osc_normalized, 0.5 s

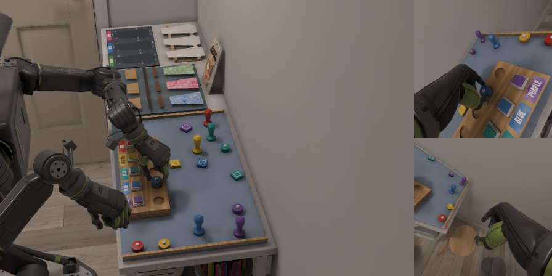R 326 -379 1029, 1 0 -100, 99 -13 1, 27, tips 15 18 125, 15 76 126, 7 44 74, -10 40 66, -22 39 60. L 456 -62 866, -1 -1 -100, -86 51 0, 16, tips 15 -25 124, 15 -67 125, 7 -44 65, -10 -42 58, -21 -40 53. Base. Camera 368 -1354 2046, 14 77 -62, 98 -17 1

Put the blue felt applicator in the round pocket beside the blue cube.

[0.000, 0.000, 0.000, 0.000, 0.000, 0.000, 0.45, 0.000, 0.000, 0.000, 0.000, 0.000, 0.000, 0.000, 0.000, 0.000, 0.000, 0.000, 0.000, 0.000, 0.000, 0.000, 0.002, -0.003, -0.056, -0.009, -0.002, 0.007, 0.99, 0.000, 0.000, 0.000, 0.000, 0.000, 0.000, 0.000, 0.000, 0.000, 0.000, 0.000, 0.000, 0.000, 0.000, 0.000, 0.000, 0.000, 0.000]
